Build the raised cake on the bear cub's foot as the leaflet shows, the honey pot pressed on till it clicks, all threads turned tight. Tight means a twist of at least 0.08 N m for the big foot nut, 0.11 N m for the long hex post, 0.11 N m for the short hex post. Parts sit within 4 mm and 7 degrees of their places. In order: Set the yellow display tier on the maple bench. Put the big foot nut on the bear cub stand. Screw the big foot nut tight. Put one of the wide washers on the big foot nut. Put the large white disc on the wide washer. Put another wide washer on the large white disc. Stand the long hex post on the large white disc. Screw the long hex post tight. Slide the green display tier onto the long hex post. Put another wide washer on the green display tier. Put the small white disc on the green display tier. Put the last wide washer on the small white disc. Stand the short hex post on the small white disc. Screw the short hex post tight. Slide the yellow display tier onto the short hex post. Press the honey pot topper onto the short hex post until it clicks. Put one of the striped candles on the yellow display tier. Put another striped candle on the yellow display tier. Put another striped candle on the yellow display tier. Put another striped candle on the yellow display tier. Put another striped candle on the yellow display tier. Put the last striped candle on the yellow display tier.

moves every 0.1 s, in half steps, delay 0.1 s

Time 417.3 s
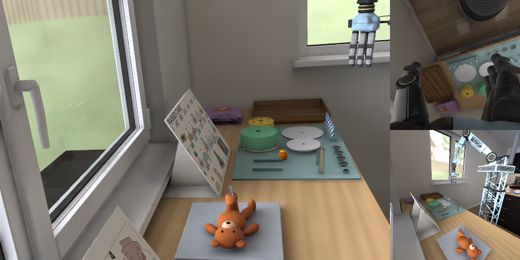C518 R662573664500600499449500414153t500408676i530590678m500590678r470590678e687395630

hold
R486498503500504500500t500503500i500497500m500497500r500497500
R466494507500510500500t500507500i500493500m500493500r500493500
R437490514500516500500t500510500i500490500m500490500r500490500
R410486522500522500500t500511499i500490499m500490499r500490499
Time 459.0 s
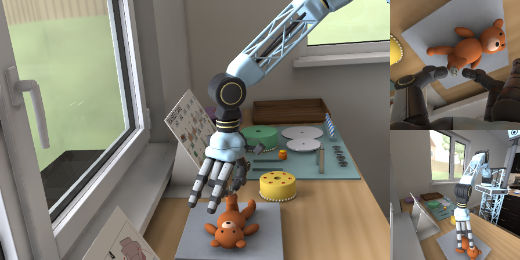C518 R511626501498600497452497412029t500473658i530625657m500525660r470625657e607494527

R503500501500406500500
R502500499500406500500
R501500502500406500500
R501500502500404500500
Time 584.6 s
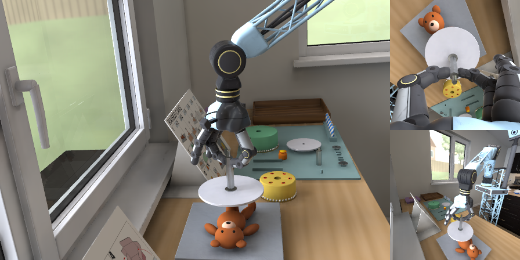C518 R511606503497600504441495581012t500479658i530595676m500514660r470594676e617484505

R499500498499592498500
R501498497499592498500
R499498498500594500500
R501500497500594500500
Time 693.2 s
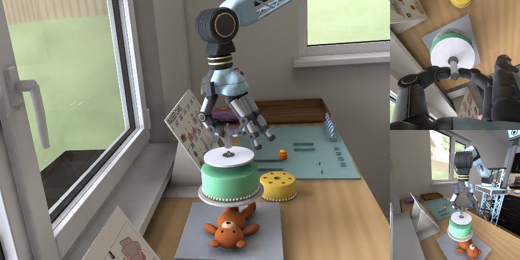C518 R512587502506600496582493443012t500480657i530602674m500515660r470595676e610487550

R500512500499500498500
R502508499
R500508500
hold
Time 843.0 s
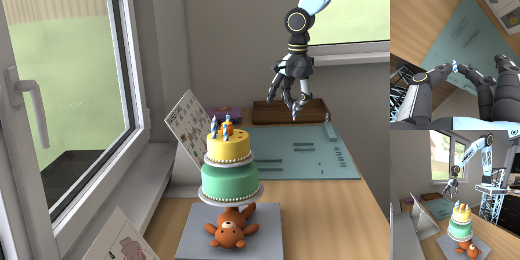C518 R571591581496600509461491591007t500483676i530596676m500513678r470595676e650443537

R443466408497526499500
R442468406498526501500e489512438
R442470407500526500500
R442470405500524500500
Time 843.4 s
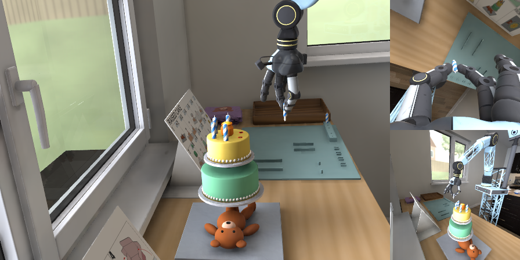C518 R559584561498600509479491597007t500483676i530596676m500513678r470595676e648446524

R440468407500524500500
R441468409500526500500
R442468406498526501500
R442468407498526501500
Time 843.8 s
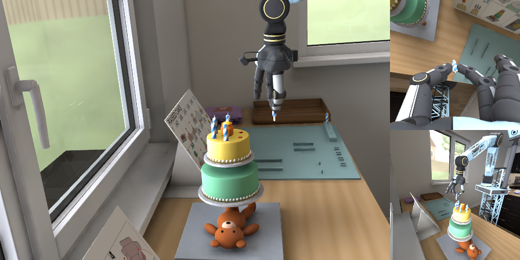C518 R547578542500600509497491600007t500483676i530596676m500513678r470595676e645450514

R443466408498526501500
R443468408500526500500
R442470407500524500500
R442472407498524501500
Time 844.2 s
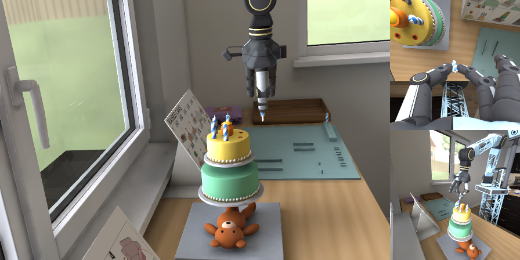C518 R535571522502600509516491598007t500483676i530596676m500513678r470595676e641457504

R441474409498526501500
R441476409498526501500
R440482407500526500500
R451496423500522500500
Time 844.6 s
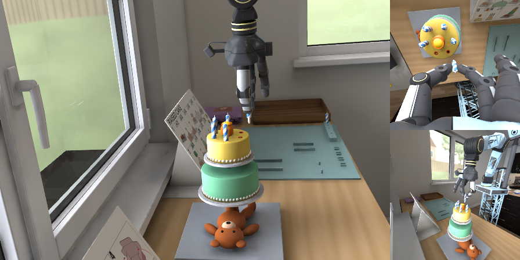C518 R523566503503600509535491593007t500483676i530596676m500513678r470595676e633467496

R468520450498514501500
R484526476498506501500
R493516494498502501500
hold
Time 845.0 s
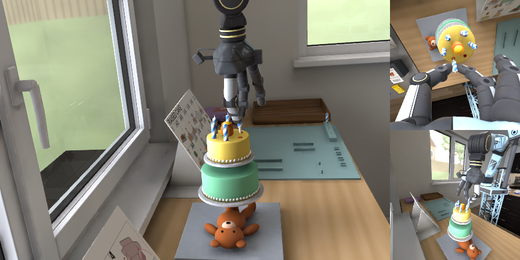C518 R519569496504600508541491591007t500483676i530596676m500513678r470595676e629474494

hold
hold
hold
hold
hold
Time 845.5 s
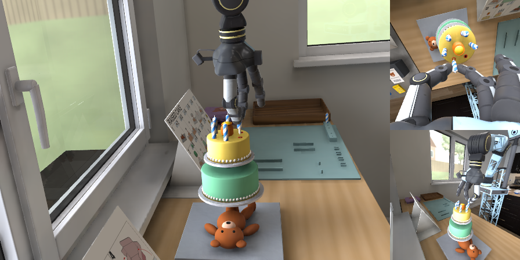C518 R519569496504600508541491591007t500483676i530596676m500513678r470595676e629474494

R503506503499500503500
R503514503497500503500e506496493
R503516503
R501514502
R501516502
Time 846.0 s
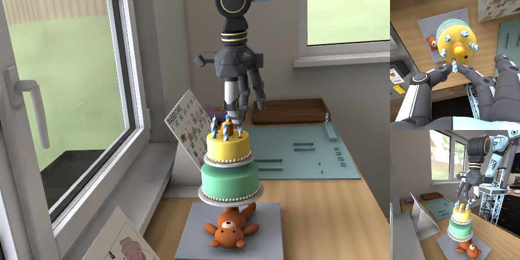C518 R519572496502600507541493591007t500483676i530596676m500513678r470595676e629473493

R501516502
R500516500
R500514500
R500508500
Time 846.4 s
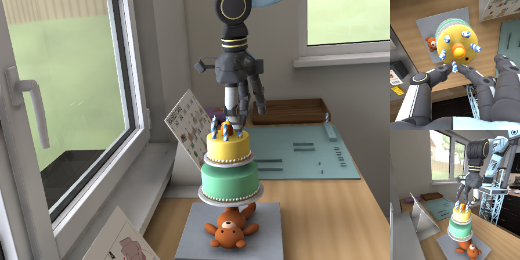C518 R519576496503600507541493591007t500483676i530596676m500513678r470595676e629475493

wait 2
Rt500506498i500499500m500491497
Rt500502499m500497499
Rt500499500i500501500m500501500
Ri500501500
Rt500499500
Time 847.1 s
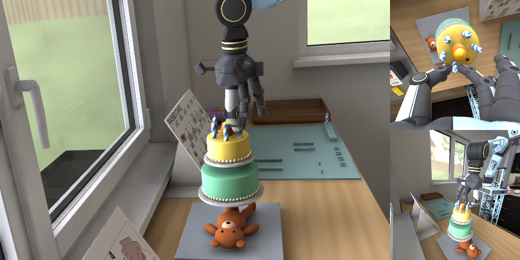C518 R519576496502600507541493591010t500482676i530597676m500515678r470595676e629475493

Rt500499500m500501500
Rt500497500m500503500
Rt500494500i500509495m500506500r500510495
Rt500495500i500516491r500519489
Rt500498500i500520487m500503500r500520488
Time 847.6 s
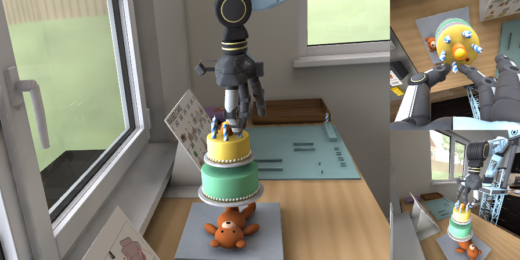C518 R519576496502600507541493591019t500478676i530604672m500520678r470603672e629475493

Ri500518487r500519487
Ri500512491r500513491
Ri500508493r500508494
Ri500504496r500504497
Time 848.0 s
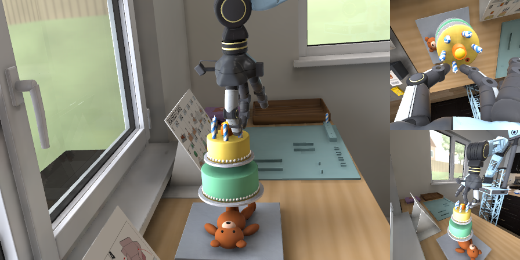C518 R519576496502600507541493591020t500477676i530623659m500521678r470623658e629475493

Ri500502498r500501499
R500496500i500505496r500503497
R500480500i500505496r500502498
R501460502r500503498
